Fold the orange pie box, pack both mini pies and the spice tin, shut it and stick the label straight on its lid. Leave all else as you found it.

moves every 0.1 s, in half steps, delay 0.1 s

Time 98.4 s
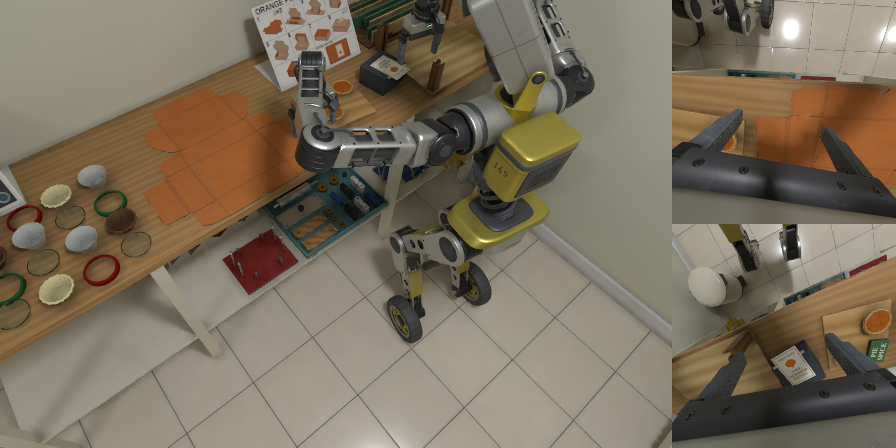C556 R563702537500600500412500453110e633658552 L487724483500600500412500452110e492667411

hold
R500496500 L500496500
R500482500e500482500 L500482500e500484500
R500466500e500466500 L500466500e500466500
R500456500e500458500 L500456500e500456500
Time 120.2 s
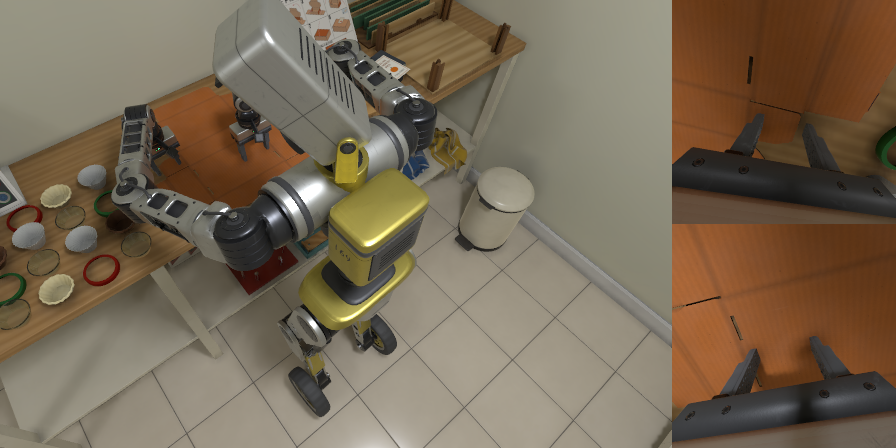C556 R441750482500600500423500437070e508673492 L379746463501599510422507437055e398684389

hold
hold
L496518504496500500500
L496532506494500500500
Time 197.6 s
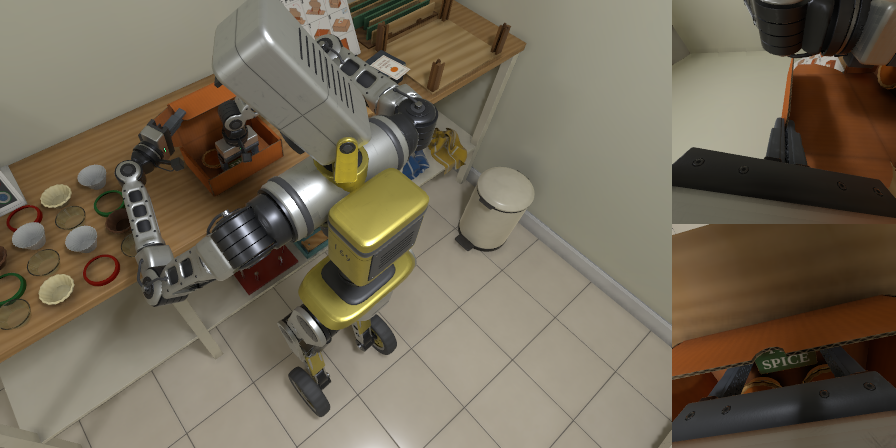C556 R432749468494600507424500436089e497665485 L402695468541492591488598514002e407716354

R502468500 L498478502446502452500
R500424502 L494478498461500464500
R498390500500498502460e514436507 L492484490477500479500
R510390510498486504460e535436518 L483488471485500485500
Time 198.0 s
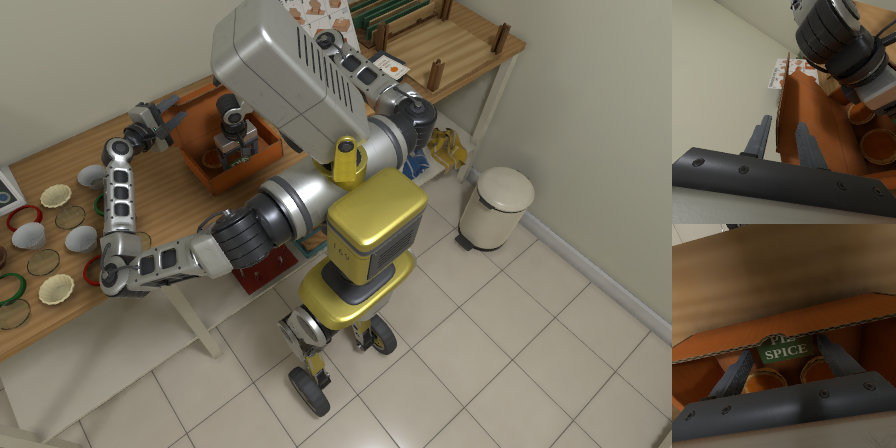C556 R432738468494600506424500435089e500657487 L402690468543515589524593472035e394699351

R525406527496468510460e563450533 L470482447487500487500
R542430548493448518481 L461472440479504483500
R557450563491428526500 L454462450465510476503
R567464571491418530500 L461468470474520493500
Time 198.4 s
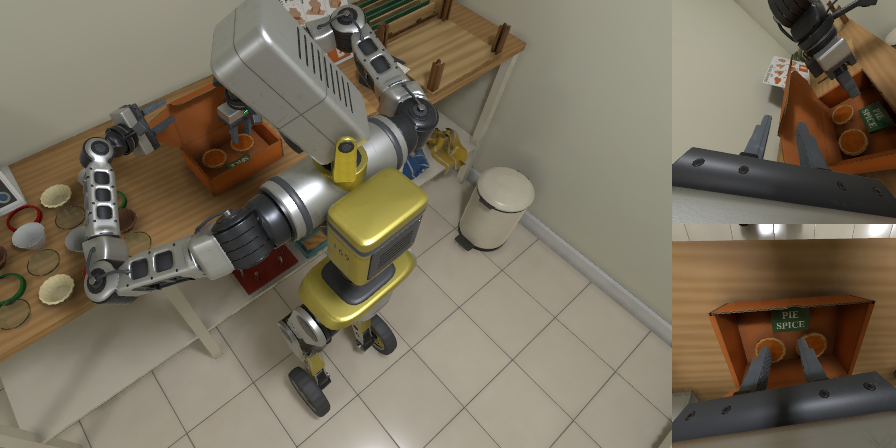C556 R437720473485599501441492419038e513650493 L396686458546521586533586461035e392694345

R567468569491416530500e633546536 L476486491501534524500
R561462569495418530500e611556519 L486504501522546547500
R551452576499420534500e584550508 L488510503534552557500e497488568
R537438580502422538500 L488512505537554562500
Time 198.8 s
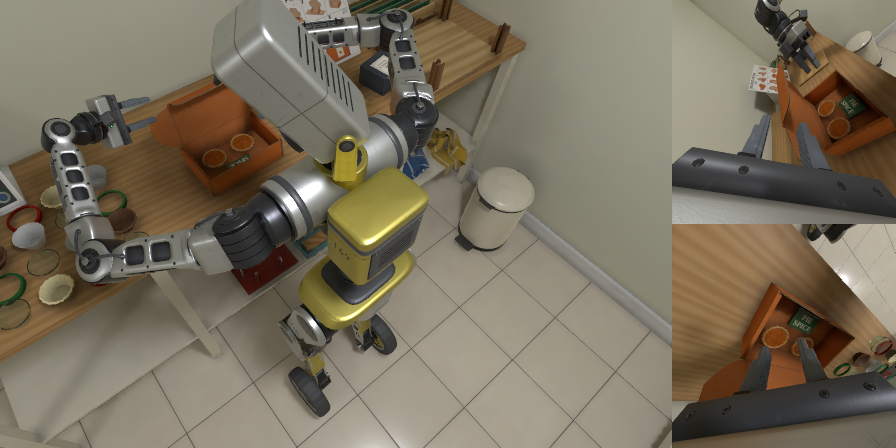C556 R452712489468593480502480402038e541659501 L389682455560532573510588453038e390688355

R516426583508428544500 L488512505537554562500
R494430584508440542500 L488516505535554562500
R468448587505460530500 L484514505537554562500
R451476572503476516500 L482516505537554562500
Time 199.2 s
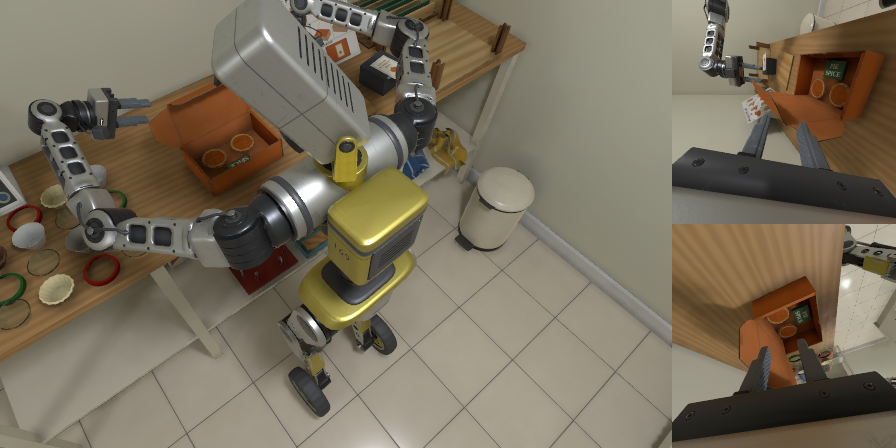C556 R455695510455580462559495419038e542663502 L386685456570546554449586492038e390680374

R448504542 L482516507537554562500
R461516520502498502500 L482514507537554564500
R482510507 L480512507537554564500
R494502502 L480514509537554562500
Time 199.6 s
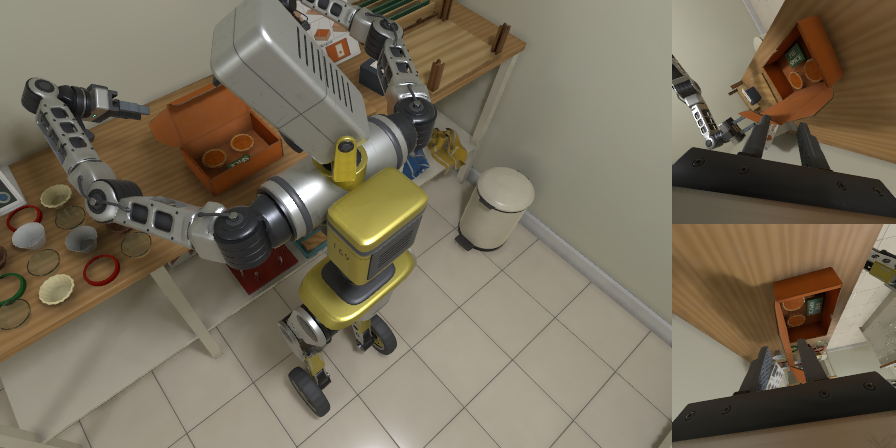C556 R447695518454578459565498424038e531664501 L382688457565562543424555535038e392674381

R498500500 L482518511535552560500
L489522514530542549500e496500494
L503530518519526531500e496510494
L509530514509514514500
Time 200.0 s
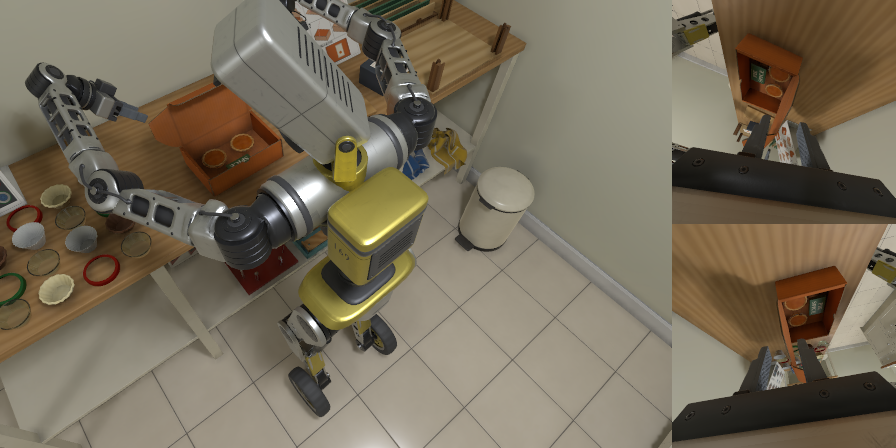C556 R446695518453578459565499424038e530664500 L379692460550577539431509572038e392671383

L506516508
L502504504
hold
L500500500500500502500
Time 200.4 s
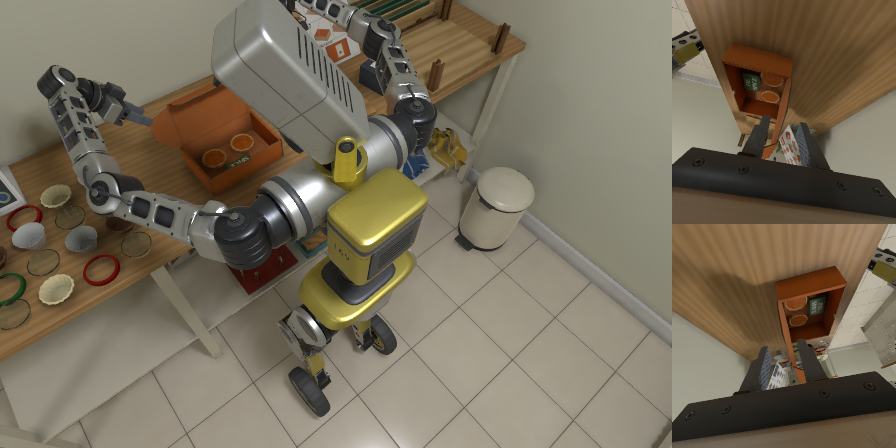C556 R446695518453579459565499424038e530664500 L380696462548579539435501576038e392673383

hold
hold
R488520489e498504502 L512520509
R477538481e494512498 L523538519
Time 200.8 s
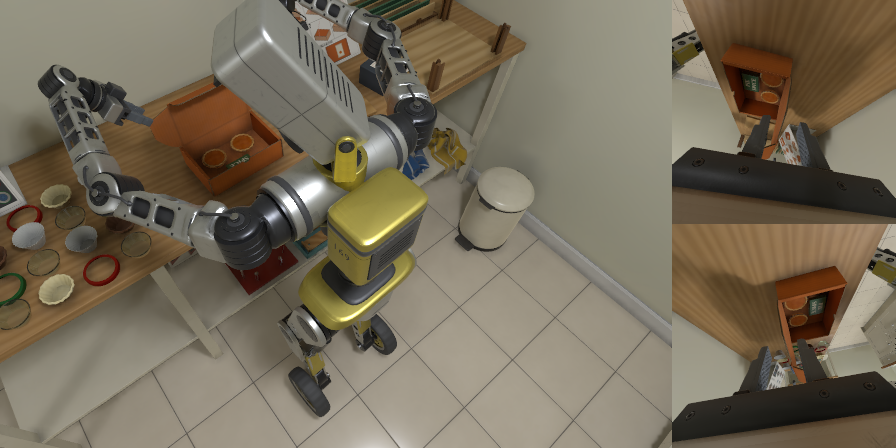C556 R446696518453578459565499424038e530664500 L380696462547579540435500576038e392674382

R477538479e494514498 L523540519
R485528485500500500462 L515528515500500498462
R492516492 L510512508
L504504502
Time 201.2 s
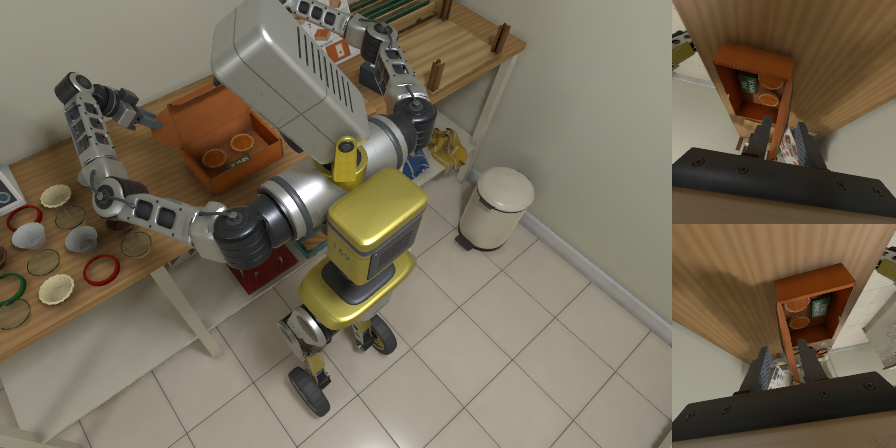C556 R442703514453579459565499424038e529666500 L384703465547579539435501576018e393677383

hold
R500498498500504500500 L502502498500496500500
R504500494500526498500 L506502494500474500500
R509500486500550498500 L513502489500450502500
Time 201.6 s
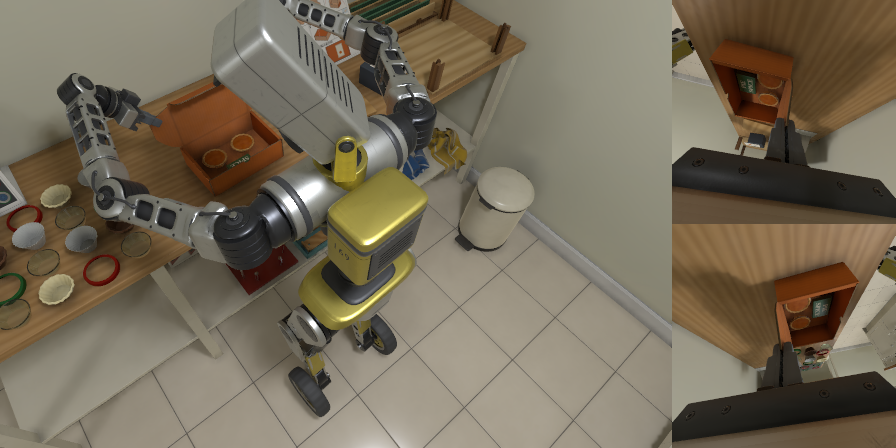C556 R441703514453579460564499423002e530667500 L385703466547579540434501575002e393678382

R511502478502564500500 L521504487500436502500
R511502476502568500500 L523504487502432502500
R509502474502568500500e556472498 L524504489502432502500
R505504474502564502500 L524506493502436500500e502522460
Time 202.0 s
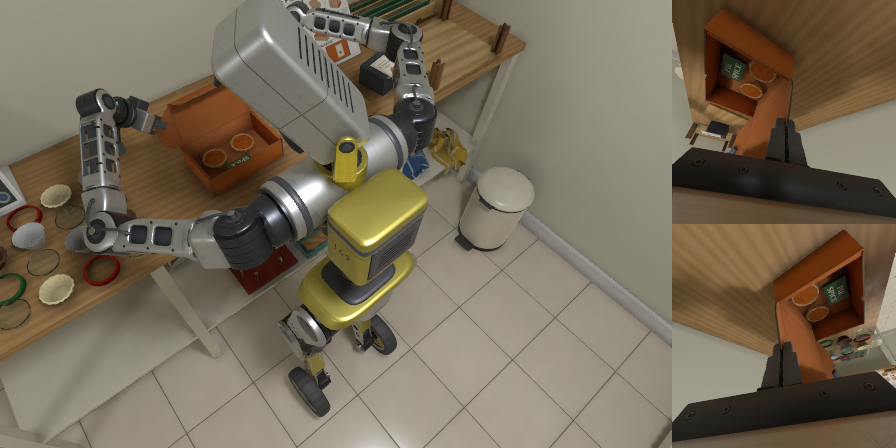C556 R443703510439578486524501403002e547666502 L389703463524578558408499540002e390686365

R503504472502562502500 L524506493504438500500e513540487
R501506472500562502500e488514501 L526508495504436502500e522554509
R497508472502566504500e466548503 L526510497506432500500e521544523
R495510472502570508500e442564500 L528510499510430500500e520534537
